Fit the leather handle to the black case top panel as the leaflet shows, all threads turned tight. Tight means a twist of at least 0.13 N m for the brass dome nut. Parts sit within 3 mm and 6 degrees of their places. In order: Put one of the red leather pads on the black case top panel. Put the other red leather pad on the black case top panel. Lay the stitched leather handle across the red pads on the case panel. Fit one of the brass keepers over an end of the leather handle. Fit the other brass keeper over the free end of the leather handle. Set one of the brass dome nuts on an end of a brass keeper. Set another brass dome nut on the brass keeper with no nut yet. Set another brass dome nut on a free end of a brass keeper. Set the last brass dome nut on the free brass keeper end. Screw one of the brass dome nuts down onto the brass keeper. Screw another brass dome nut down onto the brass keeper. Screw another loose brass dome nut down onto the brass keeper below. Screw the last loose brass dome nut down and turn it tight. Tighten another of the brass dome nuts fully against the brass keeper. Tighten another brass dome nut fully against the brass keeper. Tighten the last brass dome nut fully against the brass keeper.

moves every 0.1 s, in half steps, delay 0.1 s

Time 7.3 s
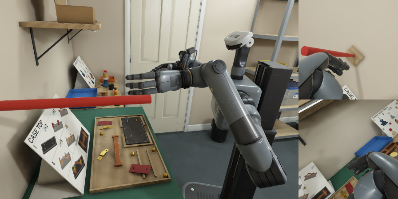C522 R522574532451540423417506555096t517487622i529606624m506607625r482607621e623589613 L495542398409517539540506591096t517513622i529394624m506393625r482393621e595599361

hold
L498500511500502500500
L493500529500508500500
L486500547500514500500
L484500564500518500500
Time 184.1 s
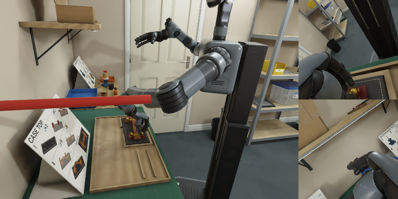C522 R495528545451540423417506556096t517487622i529606623m506607625r482607621e597543626 L496640475500600500423500436014t516468623i525438625m506438625r487460567e524560396

hold
hold
hold
L500504500500506500500t500495500i500505500m500505500
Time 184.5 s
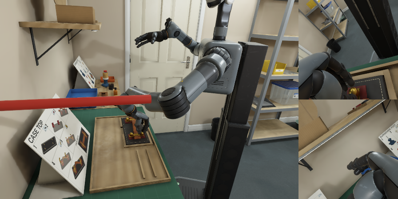C522 R495528545451540423417506556096t517487622i529606623m506607625r482607621e597544626 L496640475500600500423500436014t516468623i525438625m506438625r487460567e525562396

L500508500500514500500
L500506500500532500500i500505500m500505500
L499502501500552500500t501500500i500501500m500501500
L499502501500578500500t501494498i500504498m500502498r500500499
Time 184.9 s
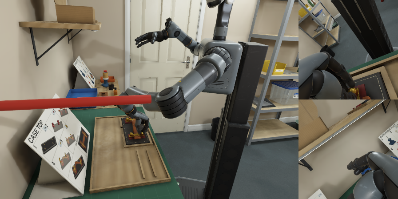C522 R495528545450540423417506556096t517487622i529606623m506607625r482607621e597544626 L496641475500600500410500457008t517466624i525441625m506443625r487460567e522564401

L499504501500600500500t501493497r500500498
L497502503499608499500t500492498i500505499m500503499r500500497
L497502503499610499500r500500497
L500502503500608500500t499494499e458472554
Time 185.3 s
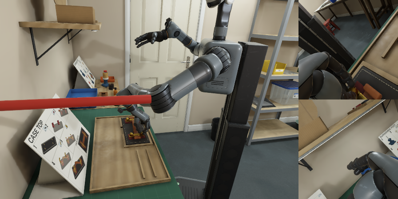C522 R495528545450540423417506556096t517487622i529606623m506607625r482607621e597543626 L496641475500600500406500533007t518464623i525440625m506442625r487460564e513565414

L500502503500606500500i499507498e454446550
L499502501499590499500e465452538
L499502501499566499500e474460531
L499502501500536500500t500494498m500505498r500499499
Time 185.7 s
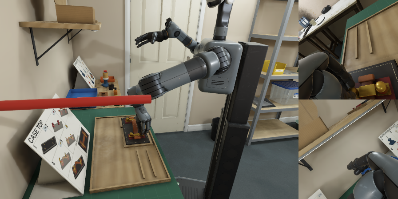C522 R495528545450540423417506556096t517487622i529606623m506607625r482607621e597544626 L497641476500600499446501584006t517464623i525441625m506442625r487460563e505555423

hold
hold
L497502500r500500498
Lt500495498i500505498m500503498r500500499
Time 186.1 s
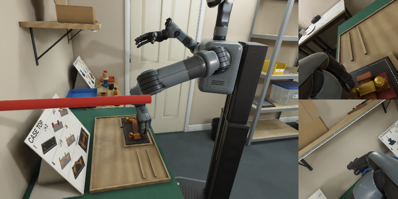C522 R495528545450540423417506556096t517487622i529606623m506607625r482607621e597543626 L497641475500600500451501587006t516464623i525441625m506442625r487459561e505554423

L497496500500496500500t500498500i500502500m500501500
L497492500500488500500t500501500i500499500m500499500r500500501
L497494500501468501500t500502500i500498500m500499500e501496493
L500500500501446501500t500503500i500497500m500498499
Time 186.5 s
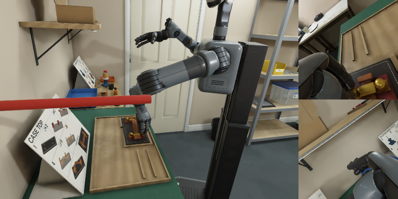C522 R495528545450540423417506556096t517487622i529606623m506607625r482607621e597543626 L496640476500600500441500580007t516464623i525441625m506441625r487459561e505553422

L501502499500420500500t500503500i500496500m500497500r500500502
L500502497500400500500m500497500r500501503
L498500496500394500500i500499500e522500450
L498500496500392500500t501501500r500501503
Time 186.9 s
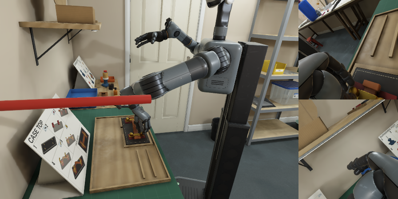C522 R495528545451540423417506556096t517487622i529606623m506607625r482607621e597544626 L496640475500600500403500523013t516467623i525437625m506438625r487460564e509555415

L500500497500390500500r500500502
L503500497501394501500i500501499e543488430
L503500497501412501500r500500501
L504500498500434500500m500501500
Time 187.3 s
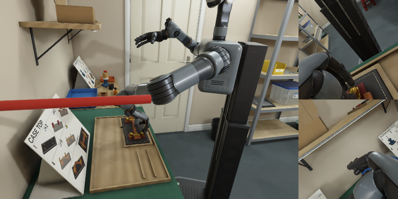C522 R495528545451540423417506556096t517487622i529606623m506607625r482607621e597543626 L496640475500600499414500449014t517468623i525438624m506438625r487460566e517553401

L503500500500464500500
hold
hold
hold
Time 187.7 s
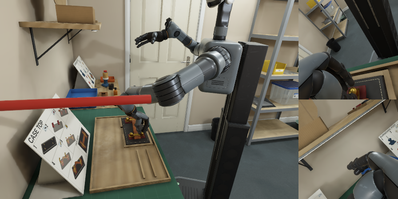C522 R495528545451540423417506556096t517487622i529606623m506607625r482607621e597543626 L496640475500600499423500436013t517468623i525438624m506439625r487460567e519552398

hold
Le508516497
Le517530494
Le521538495
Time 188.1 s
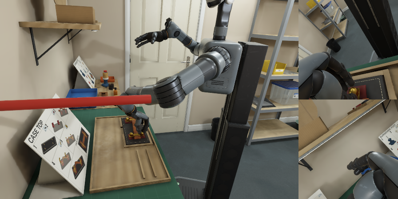C522 R495528545451540423417506556096t517487622i529606623m506607625r482607621e597544626 L496640475500600499423500436013t517468623i525438624m506439625r487460567e521555397

Le523540496
hold
hold
hold
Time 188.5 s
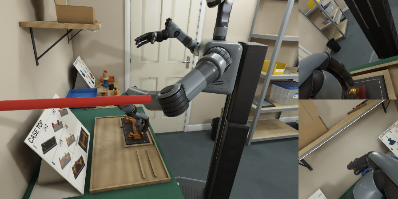C522 R495528545451540423417506556096t517487622i529606623m506607625r482607621e597544626 L496640474500600499423500436013t517468623i525438624m506439625r487460567e524560396

Lt500501500m500501499
L500504500500506500500t500497500i500504500m500506499
L500508500500514500500m500505500
L499506501500530500500t500496500i500504500m500504500
L499502501500550500500t500501500i500499500m500501500
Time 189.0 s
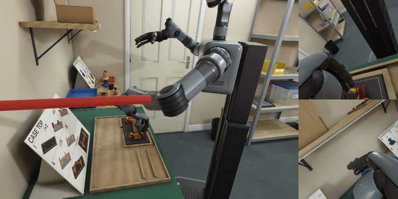C522 R495528545450540423417506556096t517487622i529606623m506607625r482607621e597543626 L496641475500600500418500443008t517466623i525441625m506442625r487460567e522561399

L497502500500576500500t500496499i500502499m500502499r500500499
L497502500500596500500t500495499i500503499r500500498
L499502501499606499500t500494498i500505498m500503498r500500497
L499500501499606499500i500505499m500503499r500500497
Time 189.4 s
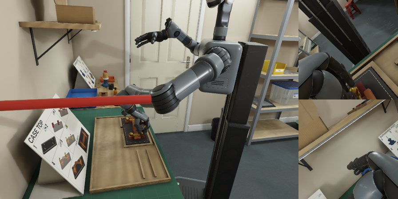C522 R495528545450540423417506556096t517487622i529606623m506607625r482607621e597543626 L496641475500600500400500501007t517465623i525440625m506443625r487460565e514563411

L499500501500604500500t500496499e468490552
L499500501500604500500r500499498e461462548
L499500501500604500500i500506498e459446544
L497500500500600500500e465442541
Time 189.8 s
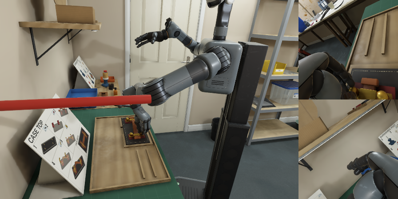C522 R495528545450540423417506556096t517487622i529606623m506607625r482607621e597544626 L497641476500600500431500573006t517464623i525440625m506443625r487459562e506557421

L497500500500584500500e477454528
L497500500500562500500e484464520
L500502500500534500500
hold
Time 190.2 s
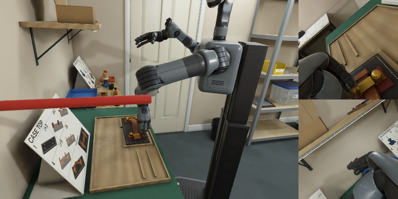C522 R495528545451540423417506556096t517487622i529606623m506607625r482607621e597544626 L497641476500600499481501598006t517464623i525441624m506443625r487459562e503549426

hold
L497502500500500500500
hold
hold
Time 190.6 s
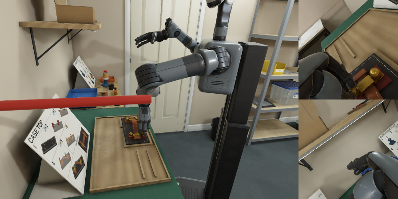C522 R495528545450540423417506556096t517487622i529606623m506607625r482607621e597544626 L497641476501600499484501599006t517464623i525441624m506443625r487459562e503549426

L497496500501496501500i500503499
L496492502501488501500t500499500i500501500m500501500
L496494502501468501500t500501500i500499500m500499500
L497498500501446501500t500503500i500497500
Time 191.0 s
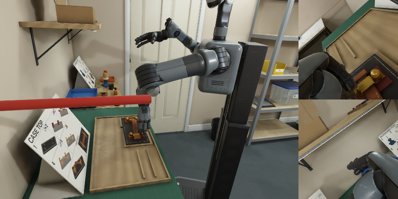C522 R495528545450540423417506556096t517487622i529606623m506607625r482607621e597544626 L497640476500600500477500597004t517463623i524442624m506443625r487459562e503549425

L499502499500420500500t500504500i500496500m500497499r500500501
L499502499500402500500i500498500e509510481
L499500499499396501500m500496500r500500502
L501500499500394500500r500501503
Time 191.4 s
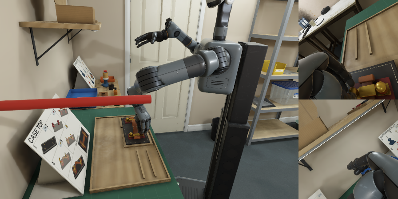C522 R495528545450540423417506556096t517487622i529606623m506607625r482607621e597543626 L496640476500600500424500565011t517467623i525439624m506440624r487459563e505551421

L503502497500394500500t500501500i500499500
L501500496501394501500t500501501i500499501r500500502e527498441
L501500496501394501500
L503500497501398501500r500500501
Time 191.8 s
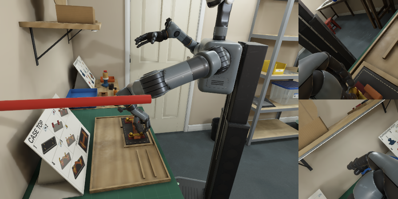C522 R495528545451540423417506556096t517487622i529606623m506607625r482607621e597544626 L496640475499600499400499491014t517468623i525438625m506438625r487460566e511551408

L503500497500414500500e536486443
L503498500501436499500
L501500501503464500500
hold
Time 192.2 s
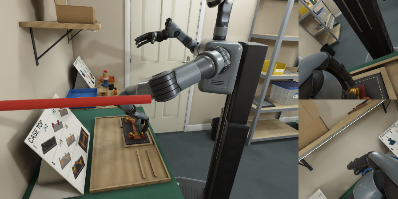C522 R495528545451540423417506556096t517487622i529606623m506607625r482607621e597544626 L496640475500600499421500438014t517468624i525438625m506438625r487460566e517549399

L500500500500498500500
hold
hold
hold
Le510518495
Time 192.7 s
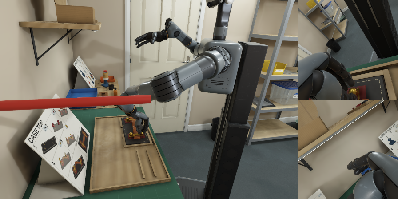C522 R495528545451540423417506556096t517487622i529606623m506607625r482607621e597544626 L496640475500600499423500436014t517468624i525438625m506438625r487460566e518549398

Le519534491
L501502501e522540491
Le525546493
Le527548495
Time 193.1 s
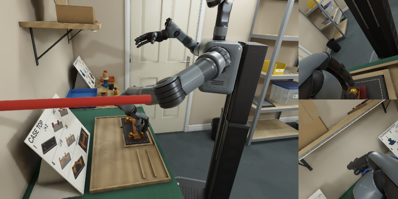C522 R495528545451540423417506556096t517487622i529606623m506607625r482607621e597544626 L496640475500600500423500436014t517468624i525438625m506438625r487460566e522557397

Le523538496
hold
hold
L500506500500506500500t500497500i500503500m500503500
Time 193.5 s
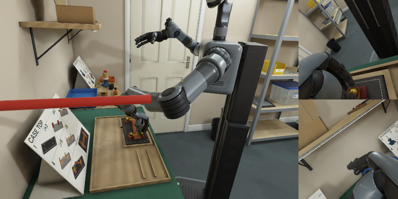C522 R495528545450540423417506556096t517487622i529606623m506607625r482607621e597544626 L496640474500600499423500436014t517468624i525438625m506438625r487460566e525562396

L500512500500514500500t500494500i499506500m500505500
L499508501500532500500i499506500m500505500
L499504501500552500500t500498499i500503499m500501499
L499504501500578500500t500492497i500505497m500502498
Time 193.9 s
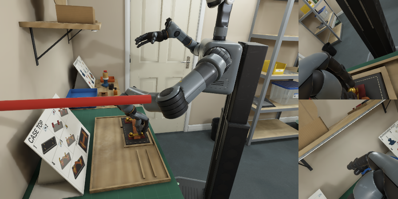C522 R495528545450540423417506556096t517487622i529606623m506607625r482607621e597544626 L496641475500600500413500451009t517466625i525440626m506441625r487460566e521564401

L497504503501600499500r500500498
L497504503500608497500i500505499r500500497
L499502504499610499500e461496562
L499502504500610500500m500503499r500499498e458472557
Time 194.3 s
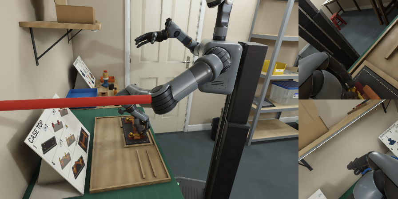C522 R495528545450540423417506556096t517487622i529606623m506607625r482607621e597544626 L496641475500600500403500523008t517464623i525440625m506441624r487460564e513564414

L500502503500606500500e455450551
L500504503500588500500e466454537
L500504503499566499500e474460531
L500502500500538500500
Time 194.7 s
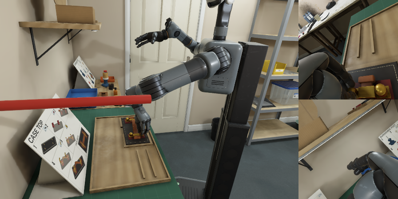C522 R495528545450540423417506556096t517487622i529606623m506607625r482607621e597544626 L496641475500600500441500581007t517464623i525440625m506441624r487459563e505555423

hold
L500504500
L500504500500500500500
L500502500t500496499i500504498m500503499r500500499
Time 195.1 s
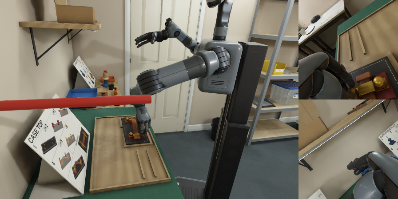C522 R495528545450540423417506556096t517487622i529606623m506607625r482607621e597544626 L496641475500600500451500587007t517464623i525441625m506441624r487459563e505554423

L500496500500496500500t500499500i500501500m500501500r500500499
L500490500500488500500t500501500i500499500m500499500r500500501
L499492501500468500500t500501500i500498500m500498500r500500501
L499498499500446500500t500503500i500497500m500497500e505500486
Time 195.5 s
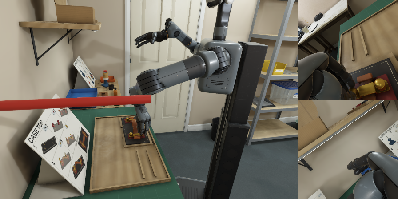C522 R495528545451540423417506556096t517487622i529606623m506607625r482607621e597544626 L496640476500600500441500580009t517465623i525440625m506440624r487459563e505554422

L500502497500420500500i500497500m500498500r500501502
L500500497501400501500t500502500r500501503
L500500497501392501500i500500499e524500448
L500500497500392500500t500501500r500500502
